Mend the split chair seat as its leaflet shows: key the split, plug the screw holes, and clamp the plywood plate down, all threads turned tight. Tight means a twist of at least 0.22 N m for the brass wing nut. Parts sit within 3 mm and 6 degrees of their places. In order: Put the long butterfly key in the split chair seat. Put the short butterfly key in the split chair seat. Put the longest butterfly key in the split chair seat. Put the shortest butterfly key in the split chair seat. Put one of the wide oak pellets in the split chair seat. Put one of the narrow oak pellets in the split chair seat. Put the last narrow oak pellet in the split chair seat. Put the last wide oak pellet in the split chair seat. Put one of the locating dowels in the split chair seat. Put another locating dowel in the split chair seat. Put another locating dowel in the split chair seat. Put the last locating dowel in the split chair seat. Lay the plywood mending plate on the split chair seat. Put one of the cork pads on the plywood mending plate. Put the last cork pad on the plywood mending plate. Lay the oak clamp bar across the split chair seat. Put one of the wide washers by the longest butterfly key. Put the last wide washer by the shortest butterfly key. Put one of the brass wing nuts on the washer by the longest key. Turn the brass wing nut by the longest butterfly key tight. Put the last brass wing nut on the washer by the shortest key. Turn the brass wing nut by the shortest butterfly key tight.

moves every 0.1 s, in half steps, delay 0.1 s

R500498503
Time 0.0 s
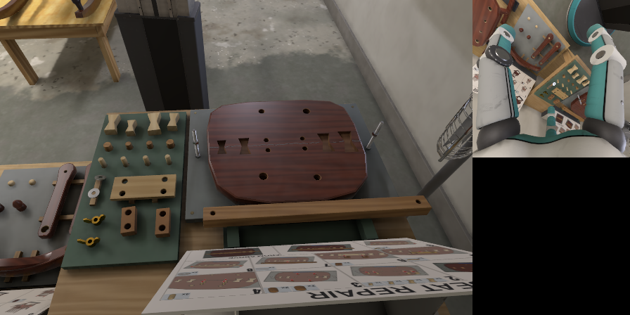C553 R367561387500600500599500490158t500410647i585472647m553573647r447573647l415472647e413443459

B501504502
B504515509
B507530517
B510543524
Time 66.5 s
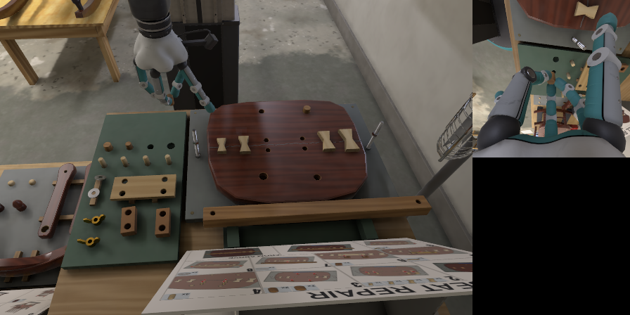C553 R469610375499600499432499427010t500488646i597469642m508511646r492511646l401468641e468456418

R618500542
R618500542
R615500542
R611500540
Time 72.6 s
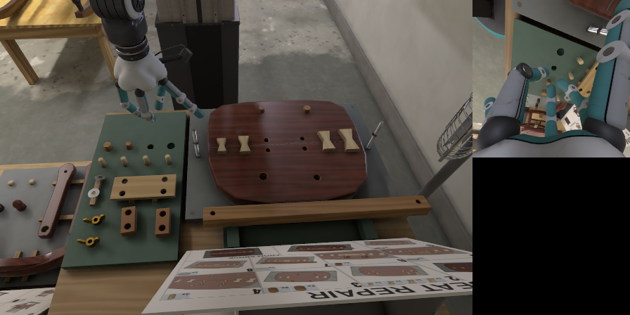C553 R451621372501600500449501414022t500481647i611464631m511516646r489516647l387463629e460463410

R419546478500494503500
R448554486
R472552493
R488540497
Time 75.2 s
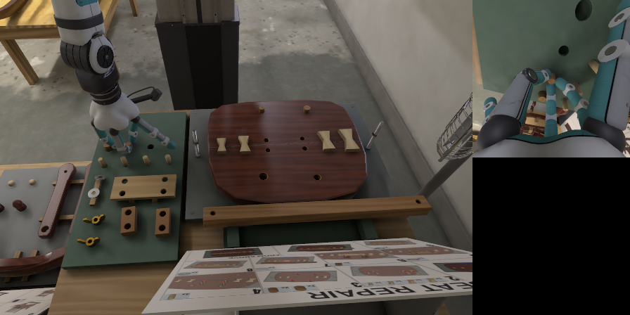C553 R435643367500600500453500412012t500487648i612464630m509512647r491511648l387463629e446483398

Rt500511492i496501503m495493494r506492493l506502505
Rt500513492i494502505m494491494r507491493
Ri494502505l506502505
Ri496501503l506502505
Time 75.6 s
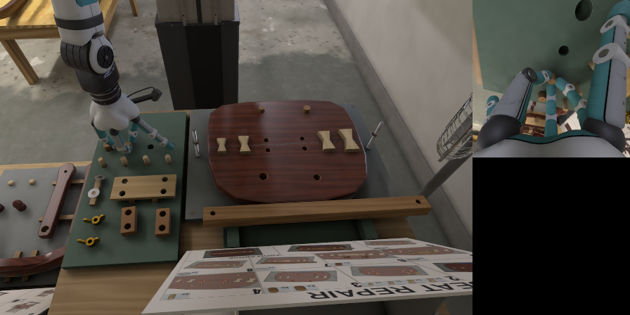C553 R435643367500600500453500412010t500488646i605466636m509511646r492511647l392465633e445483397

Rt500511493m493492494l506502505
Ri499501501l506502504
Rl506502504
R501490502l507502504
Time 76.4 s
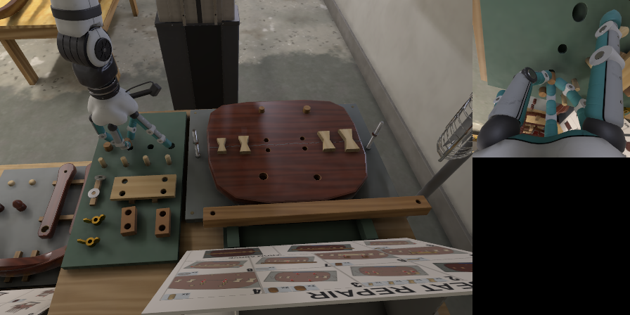C553 R436637367500600500453500412010t500488646i600468640m508511646r492511646l407470643e447479400

R544420490
R568428484
R587438480
R604452476
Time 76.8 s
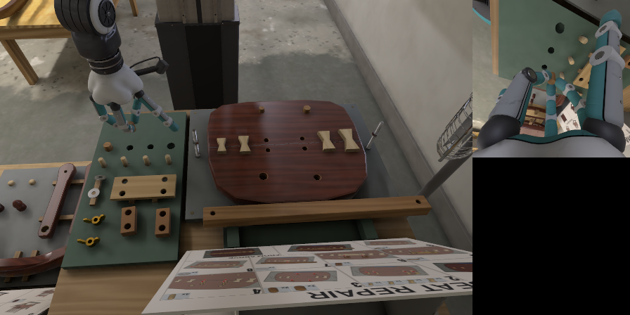C553 R445621365500600500453500412010t500488646i600468640m508511646r492511646l410471645e455466408

R614464473
R620476471
R623484471
R623492468
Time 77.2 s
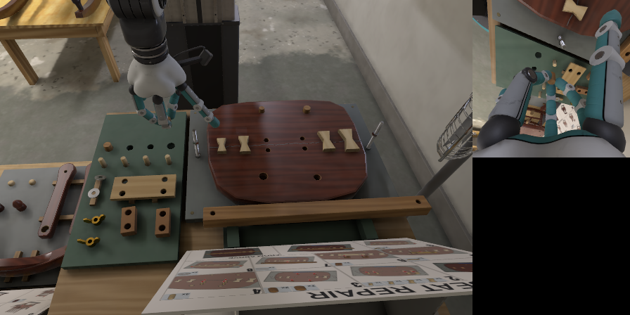C553 R469613359500600500452500412010t500488646i600468640m508511646r492511646l410471645e470462410

R623496468
R623500471
R623500471
R622502470
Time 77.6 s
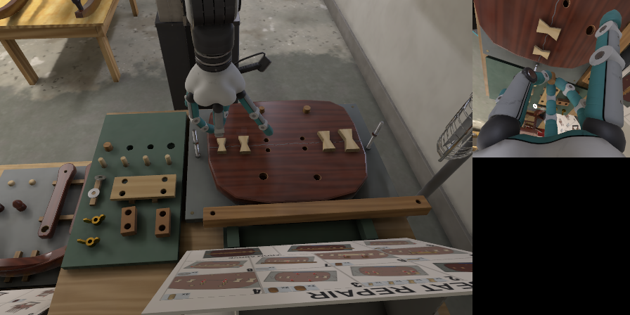C553 R497612352500600500452500412010t500488646i600468640m508511646r492511646l410471645e484465409

R622506470
R620514471
R619520472
R608528475
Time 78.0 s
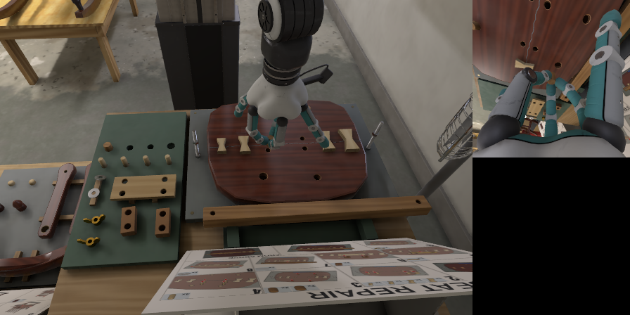C553 R524614345500600500452500412010t500488646i600468640m508511646r492511646l410471645e498473406

R593538478
R570546483
R546550488
R524544495
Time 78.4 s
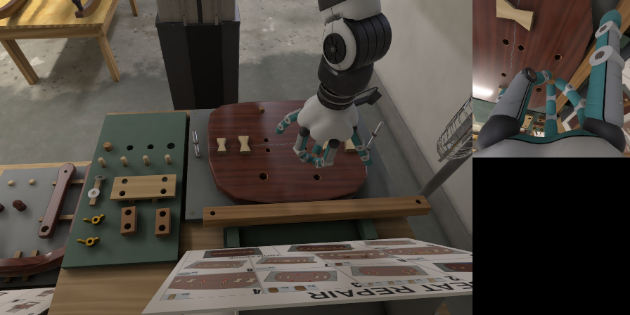C553 R545622340500600500452500412010t500488646i600468640m508511646r492511646l410471645e509486402

R509534498
R501520502
hold
hold
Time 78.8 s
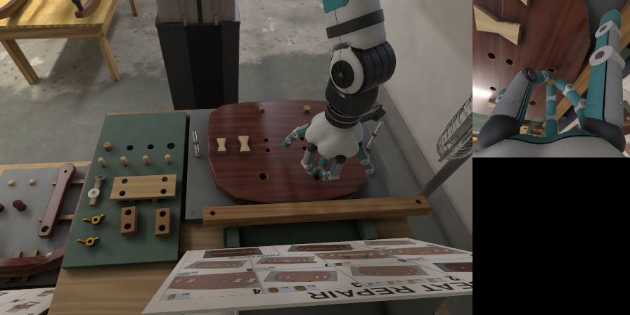C553 R548630339500600500452500412010t500488646i600468640m508511646r492511646l410471645e512493400

R498498501
hold
R497500502
R496504501499500498500
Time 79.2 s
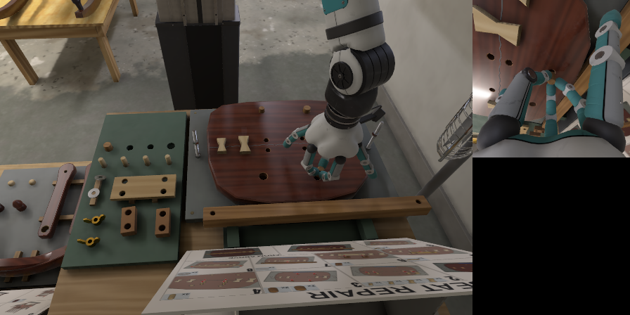C553 R549631339500600500453500412010t500488646i600468640m508511646r492511646l410471645e512493400

R496508501
R496510501
R498510501
R498508501
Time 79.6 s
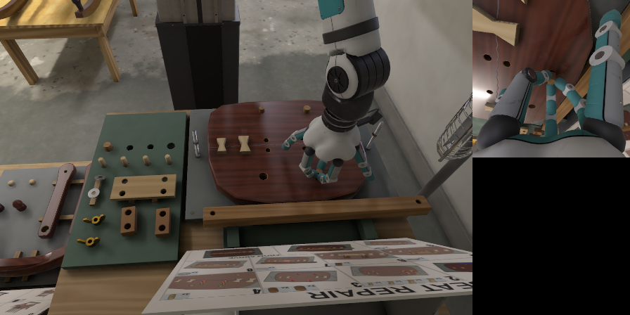C553 R548633339501600500452500412010t500488646i600468640m508511646r492511646l410471645e512494399

R498508501
R497494502
hold
hold
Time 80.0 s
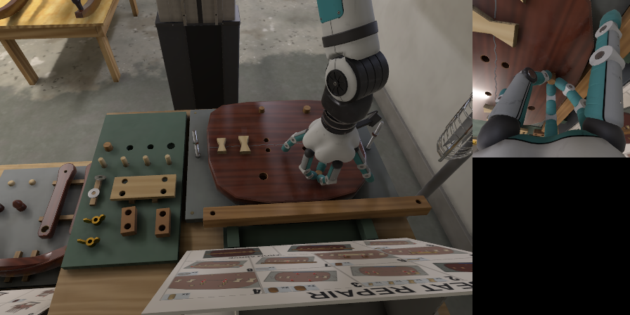C553 R548633339501600499453500412010t500488646i600468640m508511646r492511646l410471645e513495399

Ri499500500r508492494
R498498501
hold
R498496501i496501502
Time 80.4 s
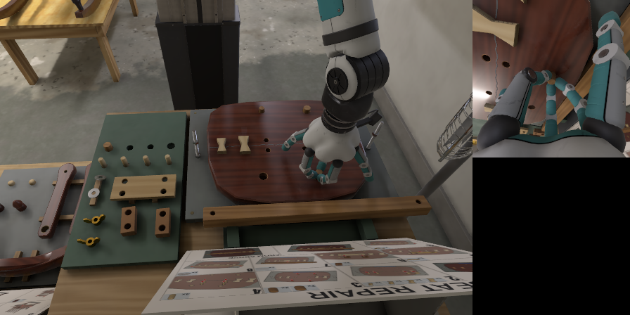C553 R548633339501600499453500412010t500488646i599468641m508511646r492511646l410471645e512495399

R498494501500500497500i495502503
R498488501i494502503
R497484502
R497484502i496501502
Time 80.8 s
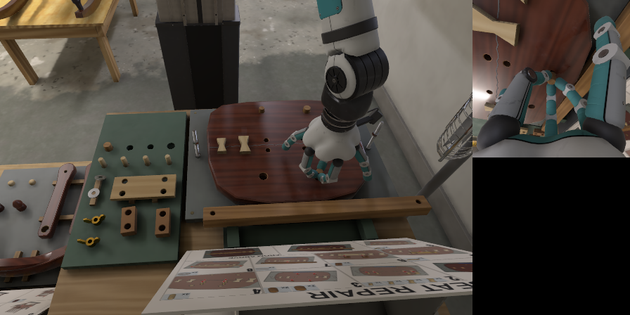C553 R548632339502600500453501412010t500488646i593470643m509511646r492511646l410471645e512494399

hold
R498496501
hold
hold
R500500503
